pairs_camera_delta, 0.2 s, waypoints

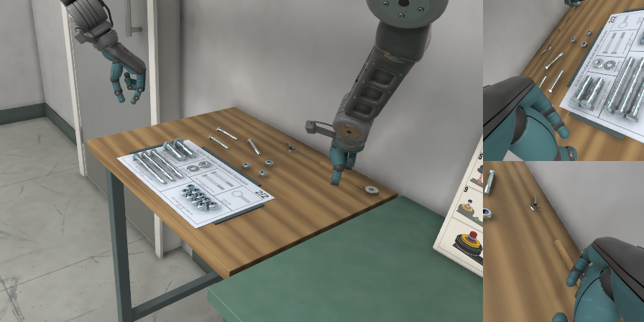R 214 40 1104, -7 89 46, 23 -44 87, 23, tips 17 20 106, 17 73 108, 7 43 74, -10 40 66. L -289 -159 1228, -15 88 45, -99 -10 -13, 4, tips 15 -33 124, 16 -61 126, 6 -44 74, -10 -40 66. Base. Camera 568, 5 -89 -46

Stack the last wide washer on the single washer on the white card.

R: position x=+52 y=+8 z=-9 rotation rx=-0.3 ry=+4.7 rz=+1.9 index index_x=+0 index_y=+0 index_z=+0 middle middle_x=+0 middle_y=+0 middle_z=+0 ring ring_x=+0 ring_y=+0 ring_z=+0 | L: position x=+0 y=+0 z=+0 thumb thumb_x=+0 thumb_y=+0 thumb_z=+0 index index_x=+0 index_y=+1 index_z=+0 middle middle_x=+0 middle_y=+0 middle_z=+0 ring ring_x=+0 ring_y=-1 ring_z=-1 | base forward=+0 left=+0 turn_left=+0.0
